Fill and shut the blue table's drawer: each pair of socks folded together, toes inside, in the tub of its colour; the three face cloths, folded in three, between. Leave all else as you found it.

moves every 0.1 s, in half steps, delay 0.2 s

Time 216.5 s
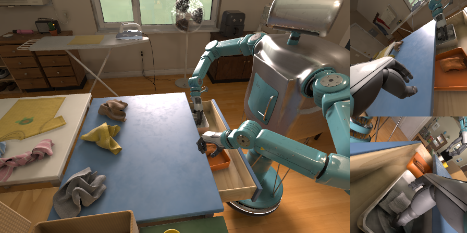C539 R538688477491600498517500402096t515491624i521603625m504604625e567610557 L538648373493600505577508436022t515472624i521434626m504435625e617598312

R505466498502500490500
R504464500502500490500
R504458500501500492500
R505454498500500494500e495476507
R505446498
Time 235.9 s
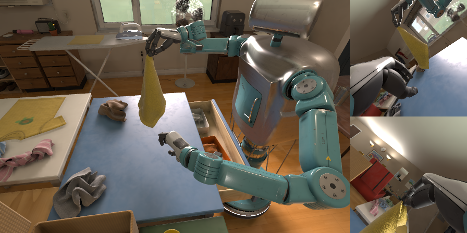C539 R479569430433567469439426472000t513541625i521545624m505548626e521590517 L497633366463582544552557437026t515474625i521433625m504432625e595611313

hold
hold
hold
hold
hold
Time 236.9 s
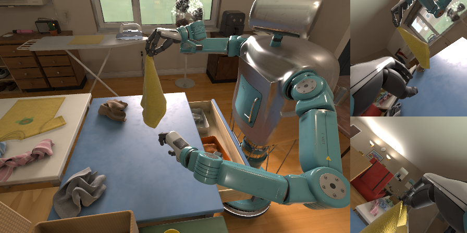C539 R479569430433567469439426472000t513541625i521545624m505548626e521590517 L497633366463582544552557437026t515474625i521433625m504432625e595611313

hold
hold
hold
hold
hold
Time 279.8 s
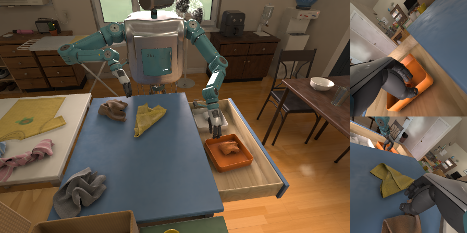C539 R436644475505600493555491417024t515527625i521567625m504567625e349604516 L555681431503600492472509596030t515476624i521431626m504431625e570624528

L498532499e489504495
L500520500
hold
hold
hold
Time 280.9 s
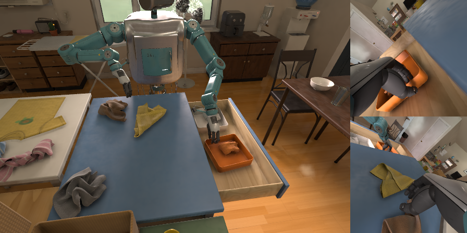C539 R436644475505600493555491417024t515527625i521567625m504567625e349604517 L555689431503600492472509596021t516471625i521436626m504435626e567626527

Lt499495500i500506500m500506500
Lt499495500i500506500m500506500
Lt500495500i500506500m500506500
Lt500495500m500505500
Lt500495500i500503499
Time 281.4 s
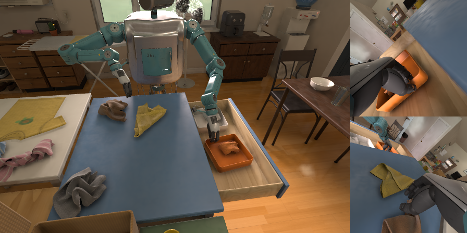C539 R436644475505600493555491417024t515527625i521567625m504567625e349604517 L555689431503600492472509596005t515465625i521445626m504445626e567626527

Lt501495498i499505498m500502498
Lt501490496i499508497m501504497
Lt501486494i499510496m501505497
hold
hold
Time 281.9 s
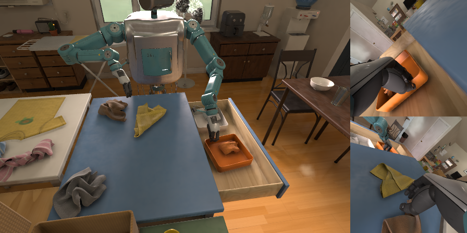C539 R436644475505600493555491417024t515527625i521567625m504567625e349604517 L555689431503600492472509596000t515462625i521448626m504448625e567626527

L501500498
L502500494500502500500
L504498491500506500500
L505498487500508500500
L507500488500508500500
L505500487500508500500
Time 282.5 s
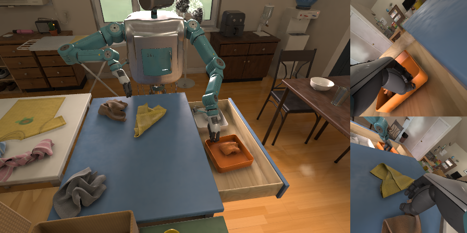C539 R436644475505600493555491417024t515527625i521567625m504567625e349604517 L555689429502600492474509596000t515462624i521449626m505448625e566625526

L507500488500508500500
L508500486500508500500
L508500486500508500500
L507498488500508500500
L506498491500506500500
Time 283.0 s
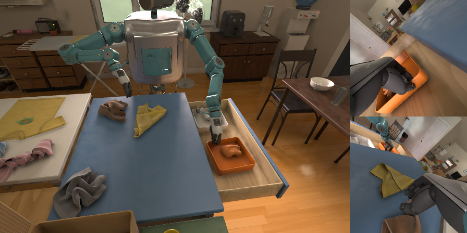C539 R436644475505600493555491417024t515527625i521567625m504567625e349604516 L557689426502600492481509598000t515462624i521449626m505448625e564623523

L504500495
L501500498500502500500
hold
hold
hold
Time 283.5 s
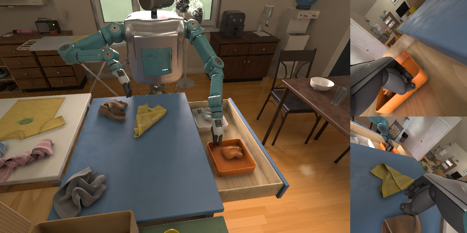C539 R436644475505600493555491417024t515527625i521567625m504567625e349604516 L558689424501600492485509599000t515462624i521449626m505448625e563622521

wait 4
Lt501493498i500505498m500502499
Lt500499500i500501500m500501500
Lt500501500i500499500m500499500
Lt500501500i499499500m500498500
Lt500502500i500498500m500498500
Lt500502500i500497500m500497500
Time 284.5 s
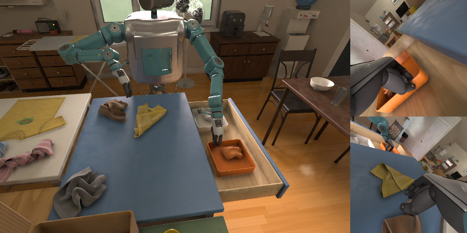C539 R436644475505600493555491417024t515527625i521567625m504567625e349604517 L558689424501600492485509599001t515463625i521448626m505448626e563622521

Lt500507500i500489500m500491500
Lt500510500i500486500m500487500
Lt500507500i500489500
hold
hold
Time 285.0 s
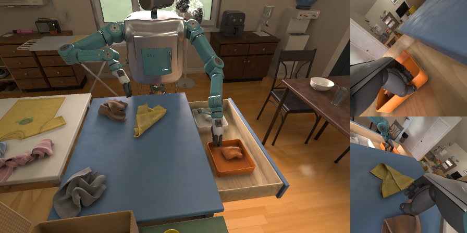C539 R436644475505600493555491417024t515527625i521567625m504567625e349604517 L558689424501600492485509599017t515470625i521438626m504438625e563622521

hold
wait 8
L500492500
L500484500
L499468502
L498456504
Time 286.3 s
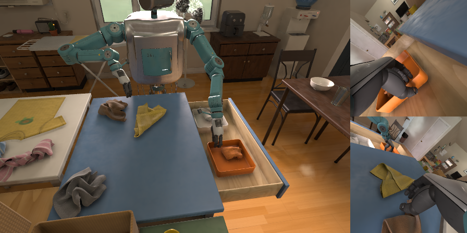C539 R436644475505600493555491417024t515527625i521567625m504567625e349604517 L558689424501600492485509599026t515474625i521432626m504433626e563622521

L499450508
L497450512
L495452517
L495456524
L496470520
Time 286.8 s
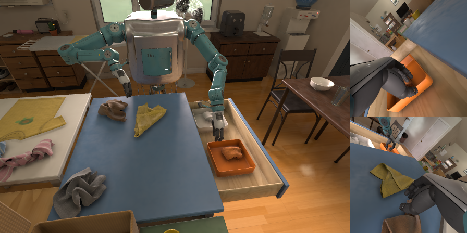C539 R436644475505600493555491417024t515527625i521567625m504567625e349604517 L558678426502600491485509599026t515474625i521432626m504433626e570619524

L497482514
hold
L499498502
hold
hold
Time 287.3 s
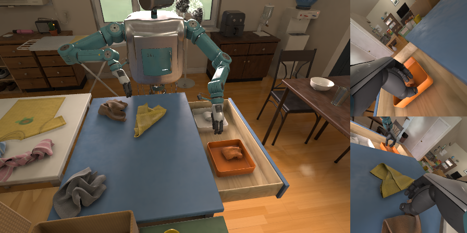C539 R436644475505600493555491417024t515527625i521567625m504567625e349604517 L557670430502600491485509599026t515474625i521432626m504433626e575618528

L495490507t500498500i500502500m500502500e510492502
L488478514
L475460529t500499500
L460446540
L453450548
L451462547
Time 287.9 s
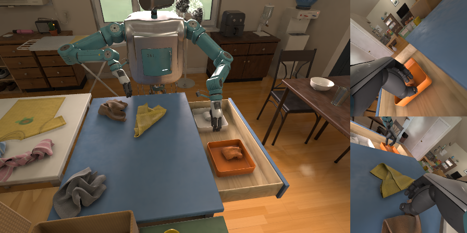C539 R436644475505600493555492417024t515527625i521567625m504567625e349604516 L554666433502600491485509599023t515472625i521434626m504434626e578616529

L444476547502498501500
L441482545502496501500
L434486545502496501500
L430488545502496501500e484506487
L424492545504496502500e478506480
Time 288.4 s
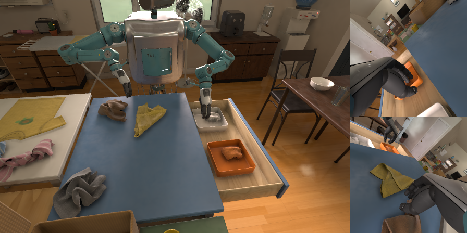C539 R436644475505600493555492417024t515527625i521567625m504567625e349604516 L540656446501600491484509598023t515472625i521434626m504435626e581617532

L423490542504494502500
L423492542
L423494542503496499500
L423496540503496499500
L422500537503496499500
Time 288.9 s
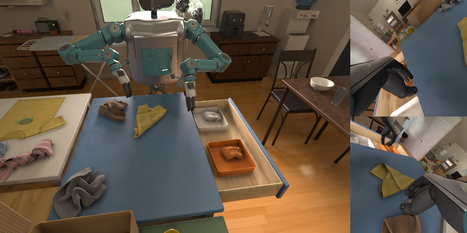C539 R436644475505600493555492417024t515527625i521567625m504567625e349604516 L520653458501600493479507598023t515472625i521434626m504435626e574620528

L423502536504496502500
L423506536504496502500e441514476
L424510534502496501500e438512477
L424514532502496501500
L423518531504496502500
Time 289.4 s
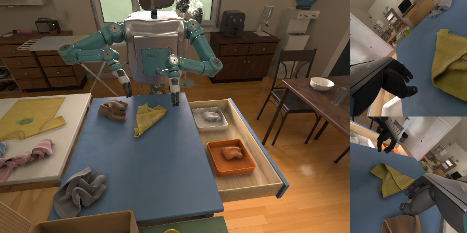C539 R436644475505600493555491417024t515527625i521567625m504567625e349604516 L500654468501600496476504597023t515472625i521434626m504435626e560624521

L426520528502496501500
L443516522502496501500
L464510514
L485506505
hold
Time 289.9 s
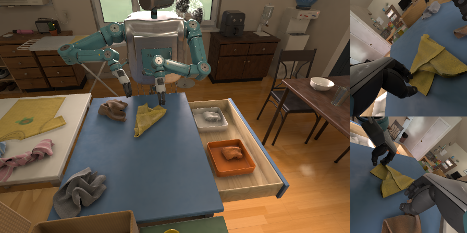C539 R436644475505600493555492417024t515527625i521567625m504567625e349604516 L481658476501600497472503596023t515472625i521434626m504435626e543629518

L500500500
hold
hold
L500502500
L500508500
L501514498
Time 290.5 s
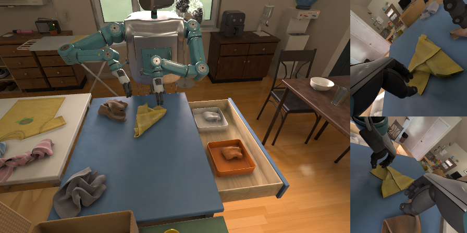C539 R436644475505600493555491417024t515527625i521567625m504567625e349604516 L479658477501600498472502596023t515472625i521434626m504435626e541630518

L502520496
L502522496
L503524499
L503522499e506502502
L501522498
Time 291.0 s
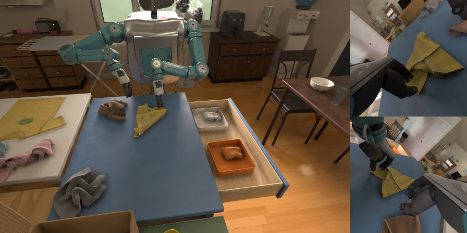C539 R436644475505600493555491417024t515527625i521567625m504567625e349604516 L479663476501600498471502596023t515472625i521434626m504435626e541631519

L501516498
L501510498
hold
Lm499499500
hold
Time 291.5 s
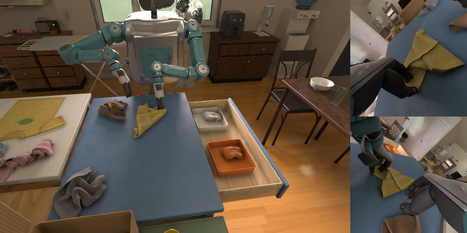C539 R436644475505600493555491417024t515527625i521567625m504567625e349604516 L479667476500600498472502596023t515473625i521435626m504435625e542632520

Li500499500
Lt500496499i500504499m500502500
Lt500494500i500506500m500505500
hold
Lt500496500i500505500m500505500
Lt500495500i500506500m500505500
Lt500495500i500506500m500505500
Lt500495500i500507500m500505500
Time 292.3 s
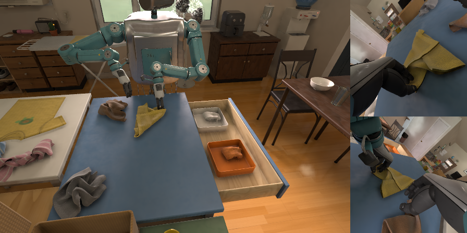C539 R436644475505600493555491417024t515527625i521567625m504567625e349604516 L479667476500600498472502596012t515468625i521440626m504440625e542632520

Lt500494500i500507499m500505500
L501506503t500494500i500508498m500505500
Lt500494500m500505500
Lt500493499m501506500
Lt501490496i499504498m501504498
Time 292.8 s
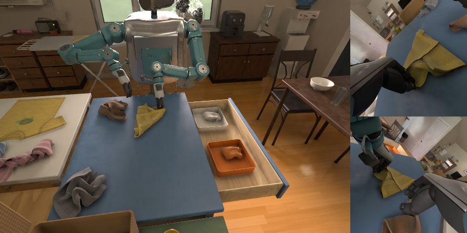C539 R436644475505600493555491417024t515527625i521567625m504567625e349604516 L479667476500600497472503596000t515462625i521450626m504447626e542632520

Lt503474489i498514494m501509495
Lt505461480i497522489m501513492
Lt506458476i497524486m501515491
hold
hold
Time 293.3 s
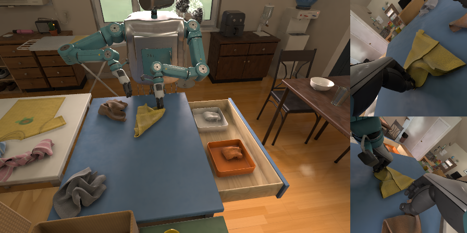C539 R436644475505600493555491417024t515527625i521567625m504567625e349604516 L479667476500600497472503596000t514460625i520454624m504448626e542632520

hold
R502500501499496502500t500498500i500502500m500502500 L500504500
R504500502498490504500 L500504500498500504500t506459477
R506502500498482506500 L502502501499500508500
R508502501495474507500 L504500502497500512500
R513504501494470509500 L504500502497500512500
R513504501496470509500 L504500502497500512500
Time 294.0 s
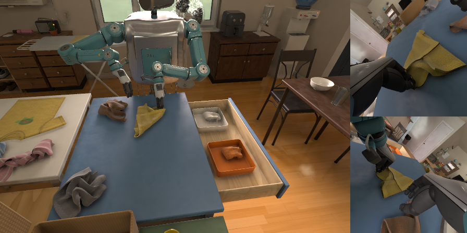C539 R437644475503600492561492421028t515525625i521568625m504568625e349604516 L479666476498600497471503596000t514459625i521454624m504447626e543632521

R514504502496470509500 L503500499497500514500
R514504502496470509500 L503498499495500513500
R514506503496470509500e510496487 L502498501495500513500
R514506502497470507500e510496485 L504498502497500514500
R516506502497470507500e513500484 L504498502497500512500
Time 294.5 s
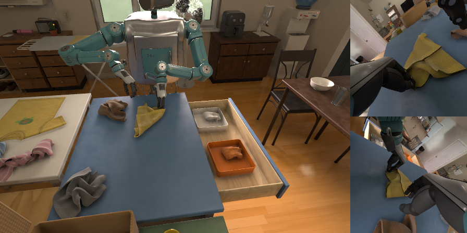C539 R440645476497599488581495441028t515525625i521569625m504568625e351604513 L480666476486599494471502596000t514459625i521454624m504447626e548634524

R516506502496470509500 L504498500495502511500
R518506503494470509500 L503498499495502511500
R517508505494472509500 L504500502497500512500
R518508503492472510500 L502498501497500512500
R520510504492472510500 L502498501495500511500
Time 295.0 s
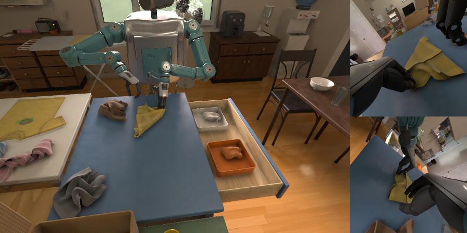C539 R444647476493598483594500466028t515525625i521569625m504568625e355605509 L480665476476596490472503596000t514459625i521454624m505447626e553636528

R522510505492472510500 L504500500495500511500
R522512505494470510500 L504500502497500512500
R522514505494470509500 L504500502498500510500
R524514505493472508500 L502498501498500510500e518498509
R524514505492472510500 L503498499495500511500
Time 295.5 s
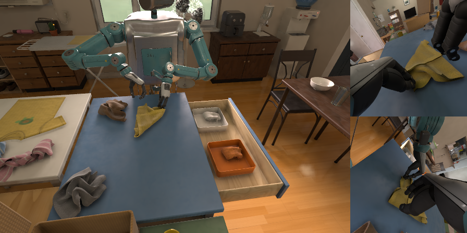C539 R449650477490596474599508492028t515525625i521569625m504568625e360607504 L481665476465593487471502596000t514459625i521454624m505447626e558637532

R526514504494472510500 L504500502495500511500
R528516505494472510500 L504500502497500512500
R526514506493472508500 L504500500498500510500
R518512503495478507500 L502500501497500507500
R512508503497486503500 L500502500498500506500
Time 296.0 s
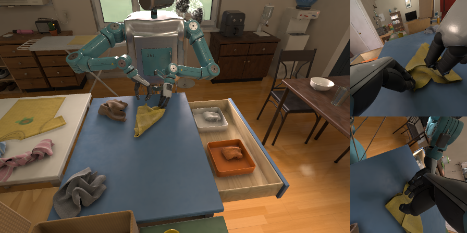C539 R456653478490593465597517517028t515525625i521569625m504568625e368609498 L481665476456589485471502596000t514459625i521455624m505447626e562638535

R506504502499494502500
L500500500
hold
hold
R499504497
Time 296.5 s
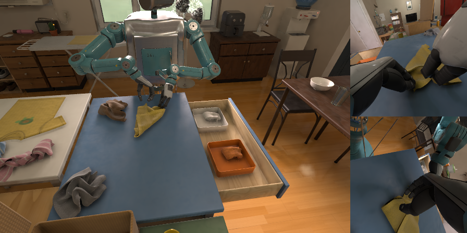C539 R459655478491592462594521528028t515525625i521569625m504569625e371610496 L481665476453587484471502596000t514459625i521455624m505447626e563638537

R500508494
R499518491
R500526489
R499530487
R499528487
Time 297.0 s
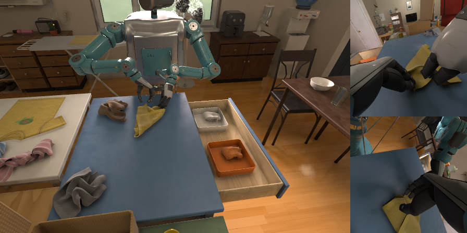C539 R459658477491592462594521528028t515525625i521569625m504569625e371611496 L481665476453587484471502596000t514459625i521455624m505447626e563638537

R498520488
R499512493
R499506497
hold
hold
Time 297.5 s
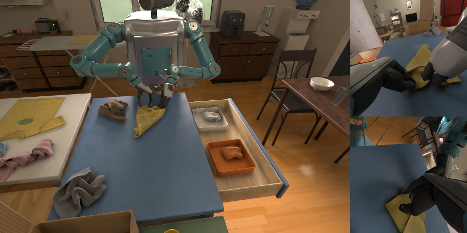C539 R459663474491592462594521528028t515525625i521569625m504568625e372613497 L481664476453587484471502596000t514459625i521455624m505447626e563638537

hold
Rt500506500i500495500m500496500
hold
Rt500506500i500495500m500496500
Rt500505500i500495500m500496500
Rt500505500i500495500m500496500
Rt500505500i500495500m500496500
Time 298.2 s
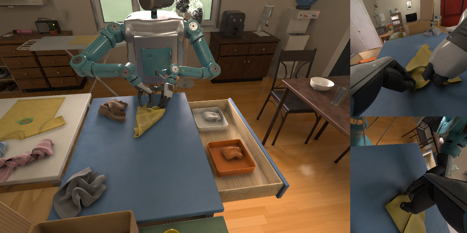C539 R459663474491592462594521528018t515531625i521564625m504565625e372613497 L481664476453587484471502596000t514459625i521455624m505447626e563638537

Rt500505500i500494500m500496500
Rt500505500i500494500m500496500
Rt500505500i500494500m500496501
Rt500506499i500493499m500495500
Rt500508499i500492498m500495500
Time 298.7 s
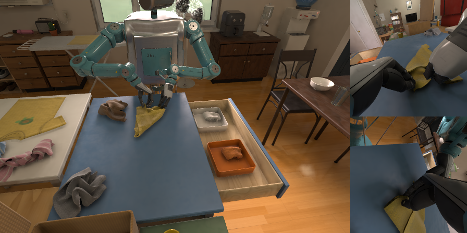C539 R459663474491592462594521528004t515538625i521556626m504558625e372613497 L481665476453587484471502596000t514459625i521455624m505447626e563638537

Rt500505499i500495498m500494499
Rt500504499i500497499m500494500
Rm500494499
Rt500506498m500498499
Rt501521493i498487495m501495497
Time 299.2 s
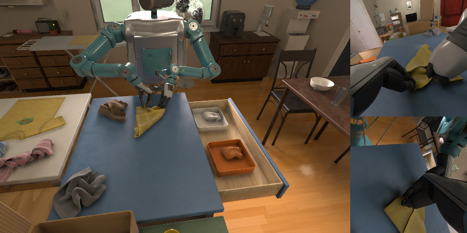C539 R459663474491592462594521528001t515537626i522554626m504553626e372613497 L481665476453587484471502596000t514459625i521455624m505447626e563638537

Rt503535484i497478490m501490494
Rt506544476i497471485m501486492
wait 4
R499496497503504499500 L502498501
R499492497505508498500 L502494501500502500500
R495486496510516497500 L505486498498502499500
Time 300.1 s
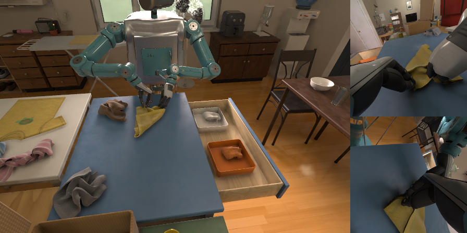C539 R459663474491592462594521528000t515538626i522553626m504551626e372613497 L481664476453587484471502596000t514459625i521455624m505447626e563638537

R492480493515522495500 L510480497498502499500
R493476491517524494500 L512476498498502499500
R493474491517524494500 L510474497
R494472489517526494500 L510474496498502499500
R494472489517526494500 L513474494
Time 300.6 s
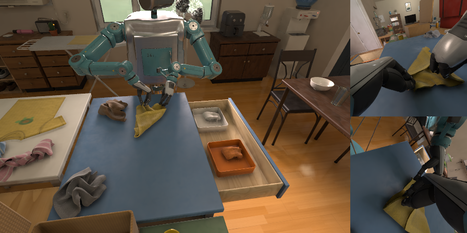C539 R457659473489596475598514513000t515538626i522553626m504551626e370612498 L483660476453587483473504596000t514459625i521455624m505447626e565636536

R496472488517526496500 L514474493498502499500
R497472486517526496500 L514472493e517480490
R499472487516526493500e495486496 L516470493498502499500
R499470487515526489500 L516470493498504499500
R499470487513526488500 L516468492
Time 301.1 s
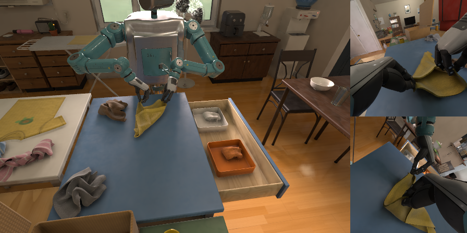C539 R456651470490599493599509491000t515539626i522553626m504551626e370609497 L487653474453587483474505596000t514459625i521455624m505447626e568633534

R500470485512526487500 L519468490497502501500
R500468483510526487500 L522468489496502500500
R499468480510526487500 L522466487496502498500
R500466478512526487500 L523464486496502498500
R500466478512526487500 L524464484
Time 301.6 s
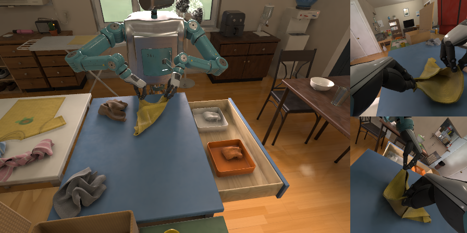C539 R456643467502600506595500468000t514539626i522553626m504551626e367607498 L492644472453586482477508597000t514459625i521455624m505447626e573628533

R502466479512526487500 L524464484498504499500
R501466477512526487500 L525462482496504498500
R502464475510526487500t507544476 L525460480e521468496
R502462475510526487500 L527460481497502501500
R500460474510526487500m501486492 L525458480497502501500
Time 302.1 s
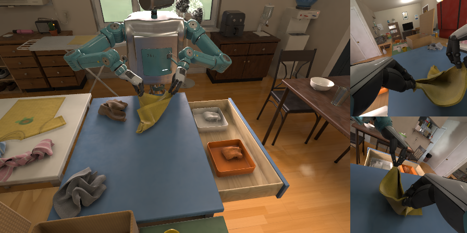C539 R457634461516598514584494446000t514538626i522552626m504551626e366605498 L498634467453586480479511597000t514459625i521454624m505447626e577622532

R501462472512526487500 L526458478496502498500
R501460472512526487500 L523458475496502498500
R502460473510526487500 L523458475496502498500
R503458471504526484500 L523456475496502498500
R504458469502526484500 L524454473496502498500
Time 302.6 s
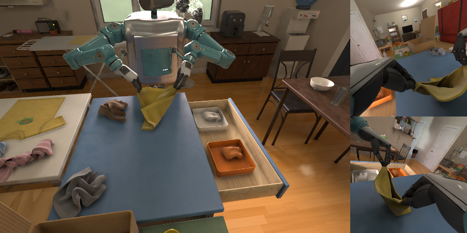C539 R458623454532593518567491427000t512541625i521548625m503551626e366603497 L505623461453586479481514597000t514459625i521454624m505447626e581614531

R503456467500526483500 L524454469496502498500
R504454465500526483500 L523452464497502497500
R504452463500524483500e506486491 L521450463
R508450460500524483500 L522450461496500498500
R508448458500524483500 L523448460496500498500
